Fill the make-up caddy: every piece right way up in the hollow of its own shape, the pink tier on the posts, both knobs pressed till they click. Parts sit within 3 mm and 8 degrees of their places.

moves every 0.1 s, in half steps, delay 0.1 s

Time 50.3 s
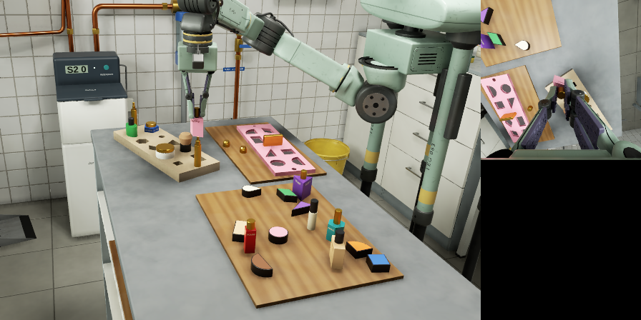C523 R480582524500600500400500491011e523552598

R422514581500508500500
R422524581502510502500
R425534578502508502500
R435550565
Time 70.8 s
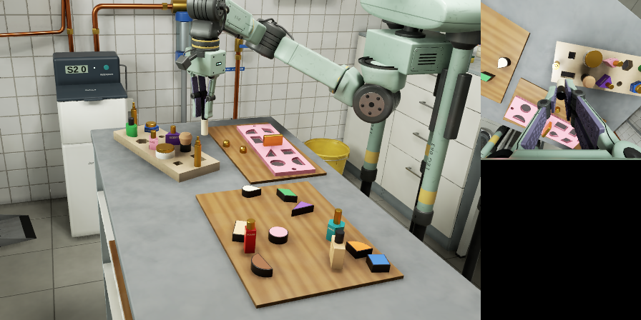C523 R484588541501600500423501563013e527556616

R426502580
R426502580500498500500
R428508582
R430516581
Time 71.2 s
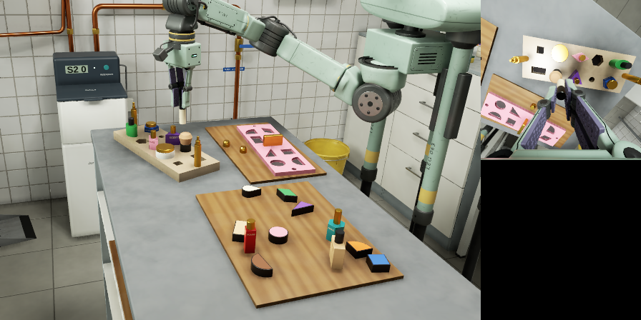C523 R468588559501600499422501563013e528558619

R436534570
R447550555
R468556533502500502500
R488550512
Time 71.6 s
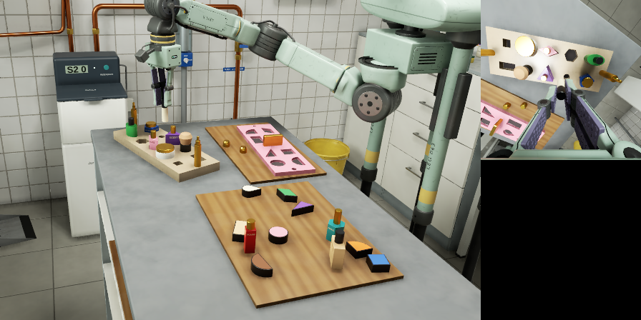C523 R456596573501600500422501563013e527562621

R498536502
R500524500
R500514500
R500508498
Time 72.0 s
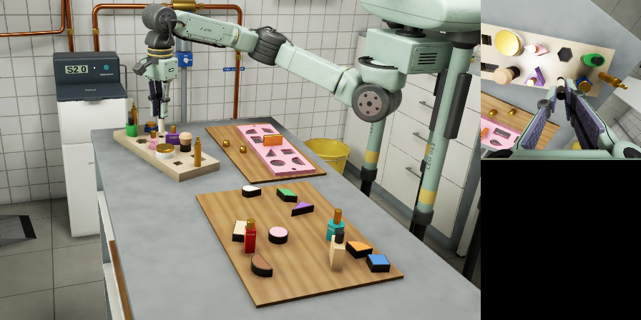C523 R455603574500600500422500563013e527565623

hold
R500502500
hold
hold
hold
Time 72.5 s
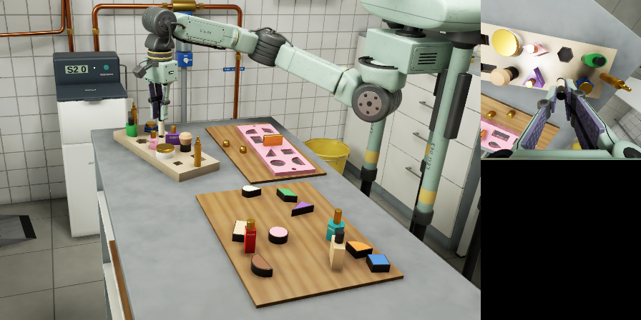C523 R455604573500600500422500563013e527566623

R502502498
R502506498
R500508500
R500508500
R500508500
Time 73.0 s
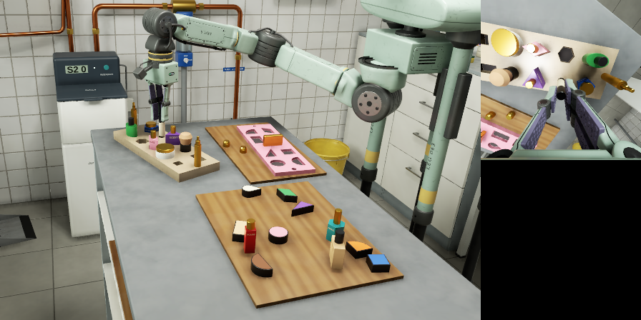C523 R455605573500600500422500563013e527566624

R500510500
R500510500
R500510500
R500510500
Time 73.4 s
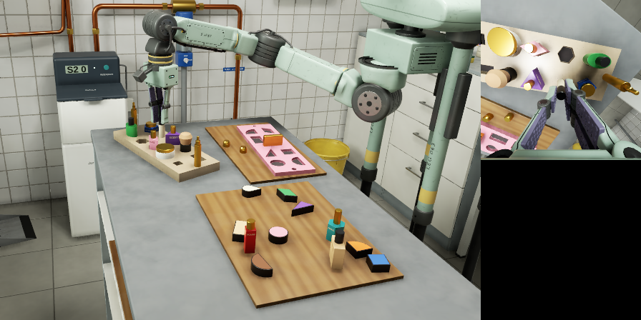C523 R455607573500600500422500563013e527567624

R500510500
R500510500
R500508500
R500506500
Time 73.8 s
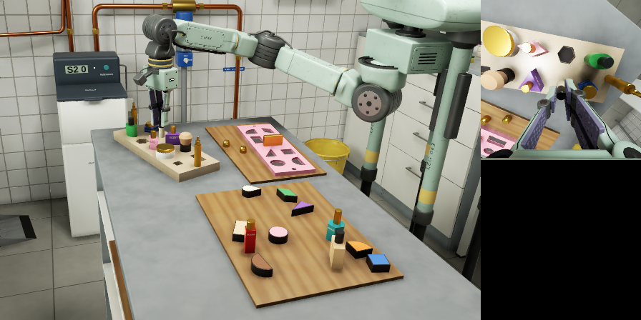C523 R455609573500600500422500563013e527568624

hold
hold
R500500500500500500510
R500500500500500500507
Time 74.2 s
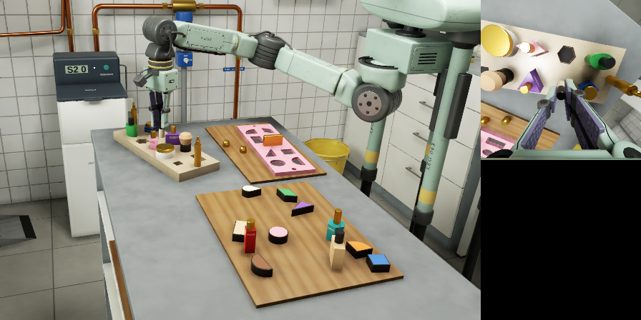C523 R455610573500600500422500563014e527568625

hold
hold
hold
hold
R500480500
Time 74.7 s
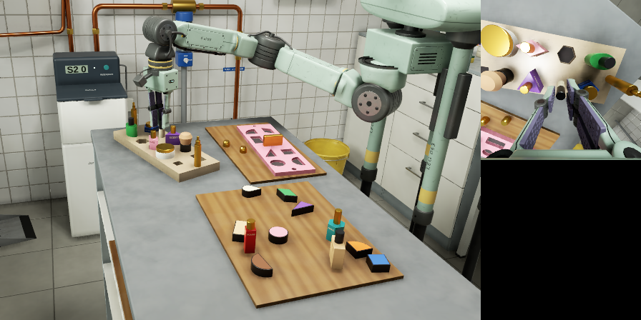C523 R455610573500600500422500563020e527568625

R503458496
R513440476
R523438451500500500504
R534454427
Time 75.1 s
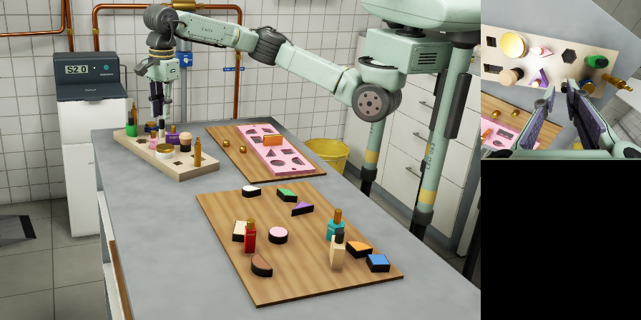C523 R458599568500600500422500563021e527563621

R543468410
R549482401
R546488403500502500500
R547494401
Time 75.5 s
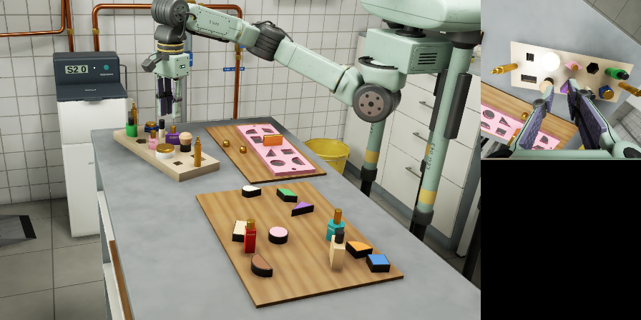C523 R467594549500600500422500563024e524559613

R549498401
R549500401
R547500401498502500500
R549500399
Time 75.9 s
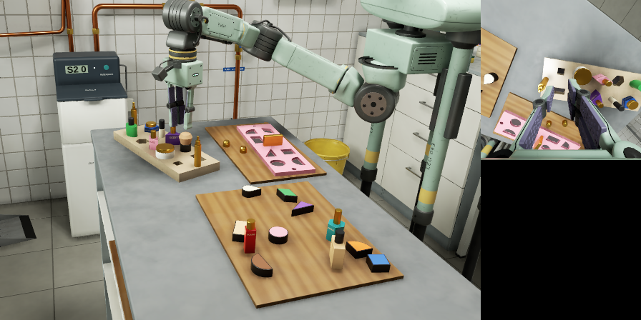C523 R477594528500600500423500564024e522557602

R549500399
R549500401500502500500
R547500401e491500425
R547500401
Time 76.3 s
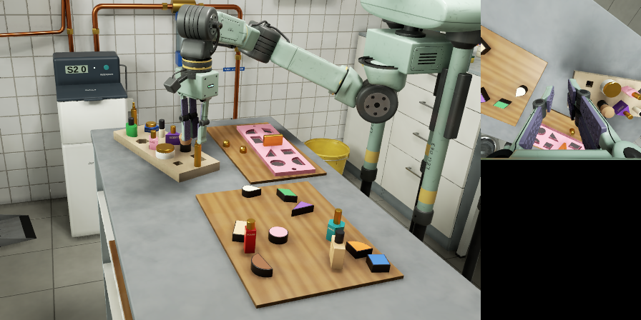C523 R487594507500600500424500565024e520556588

R549500399
R548500403
R549500401498502500500
R549500397
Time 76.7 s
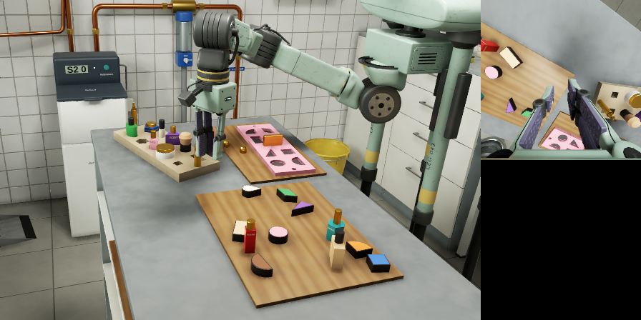C523 R498594485500600500424500565024e520555570

R547502399
R547502401
R546506403500502500500
R548510403
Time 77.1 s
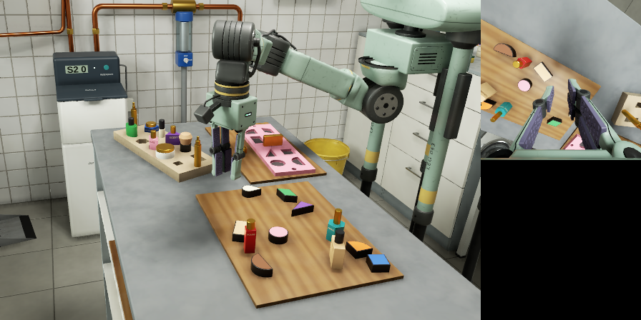C523 R508594464501600500425500566024e525556550

R546516407
R536520423
R527526444
R516528466
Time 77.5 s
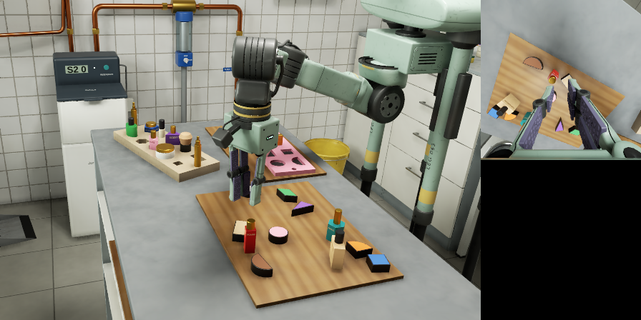C523 R516598448501600501425500566024e533558533

R504524487
R501514496
hold
hold
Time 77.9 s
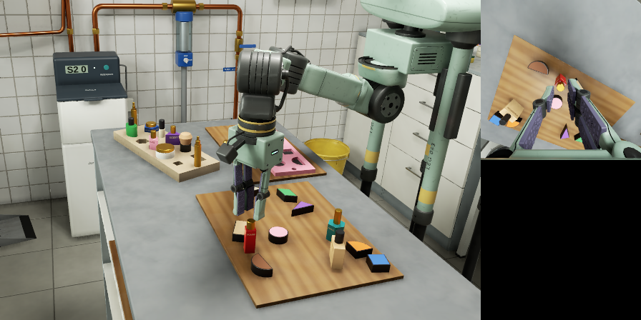C523 R517602446500600500425500566024e533560532

hold
R500516500
R502532500
R500536500
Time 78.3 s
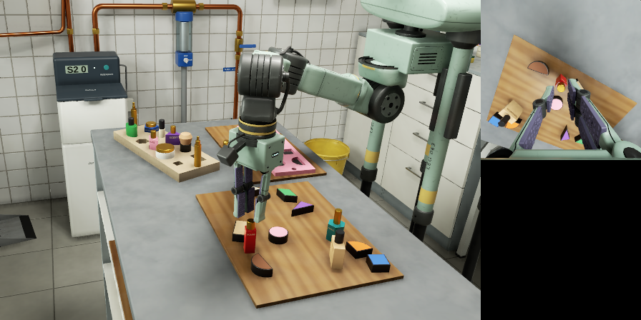C523 R517605446500600500425500566024e532561533

R500528500
R500514500
hold
hold
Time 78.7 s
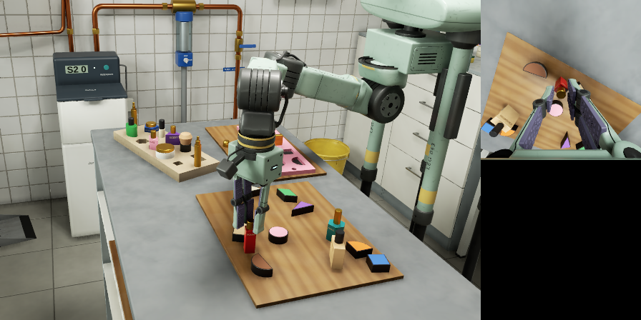C523 R517609446500600500425500566024e531563534

R502500500500500500482
hold
R500500500
hold
hold
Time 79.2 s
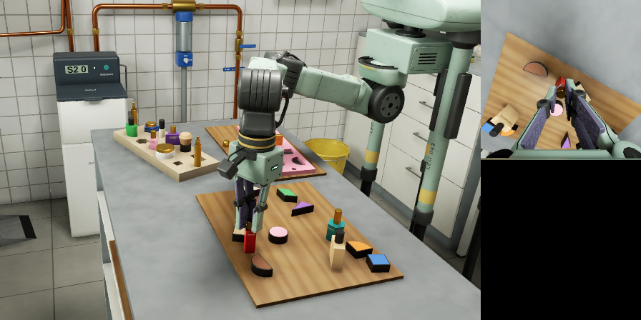C523 R517609446500600500425500566014e531563534

hold
hold
hold
hold
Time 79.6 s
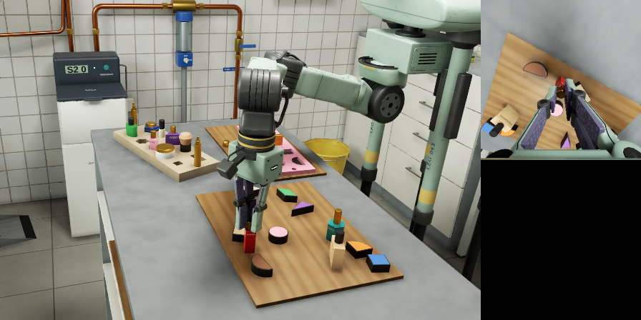C523 R517609446500600500425500566013e531563534

hold
R500478502
R494458509
R482446533500498500500
R467450559500494500500
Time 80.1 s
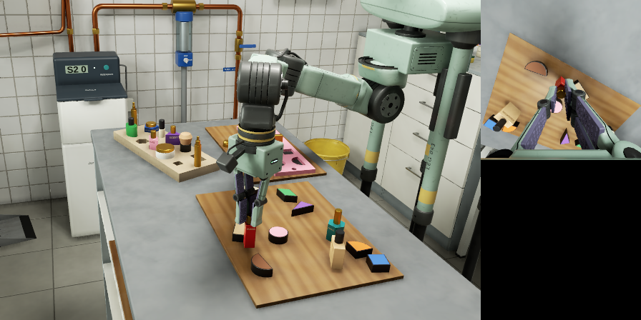C523 R516603447500600500425500566013e531560536

R454462583500488500500
R450474595500482500500
R449486599500478500500
R447492600500476498500
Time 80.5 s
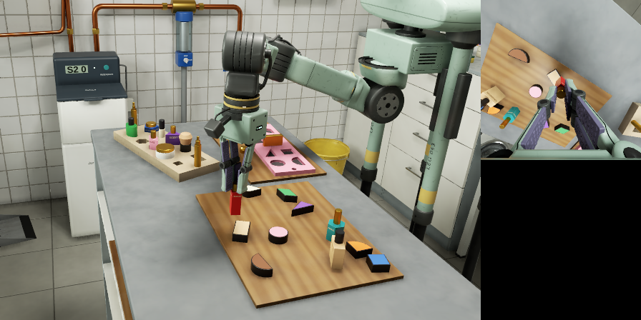C523 R507596465499600499419500558013e524556554

R447496602502476498500
R447498600502476498500
R447500600502476500500
R447500602500476500500
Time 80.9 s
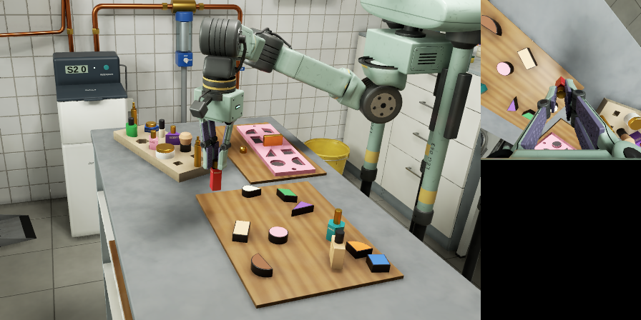C523 R496595486500600500410500543013e519557573

R447500600500476500500
R445500602502476500500
R448502598502478498500e498516565
R447502600502478498500
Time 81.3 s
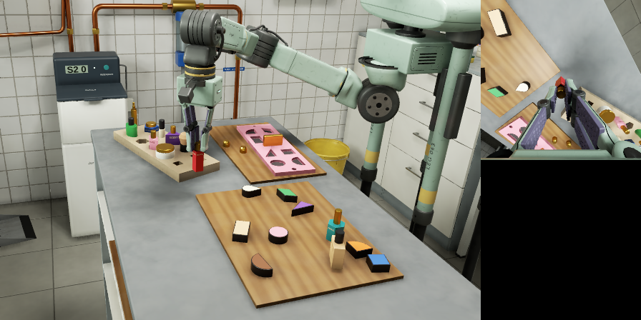C523 R485595507500600500404500526013e519559589

R450508595500480500500
R456514585500484500500
R466522565500490500500
R476528544
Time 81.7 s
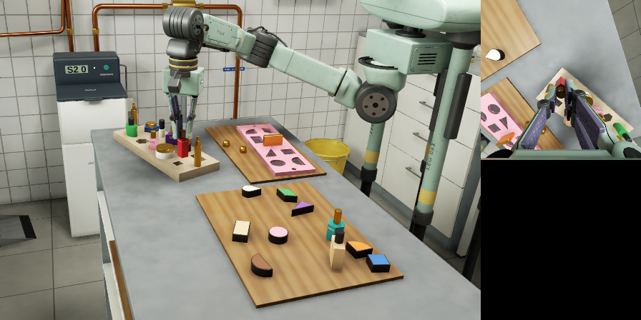C523 R475597527500600499401501513013e520562602

R488528522502498500500
R497520508
R500512500
R500508500
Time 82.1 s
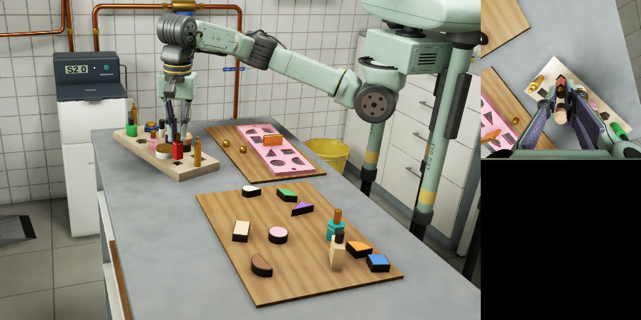C523 R472602531500600500401500512013e520565604

hold
R500502500
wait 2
R500502498
R501504496500498500500e504494503
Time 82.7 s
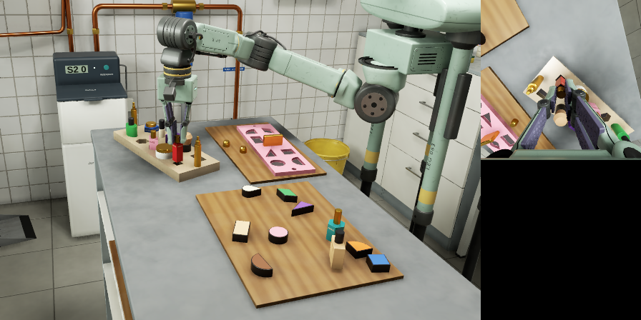C523 R472603531500600500401500512013e519565604

R501506496500496500500e504488501
R500506498e506486503
R500508500e504492503
R500510500e503496505
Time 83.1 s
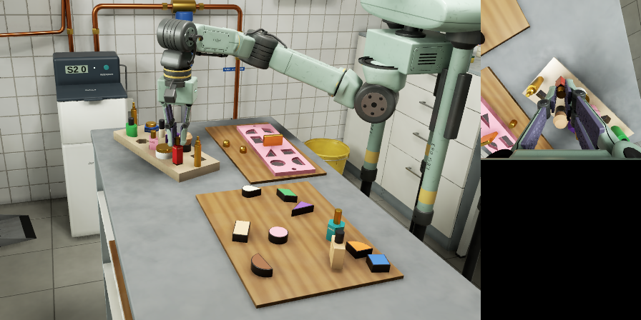C523 R472604530500600500401500510013e520563604

R500510500e501504504
R500510500
R500514500
R500518500
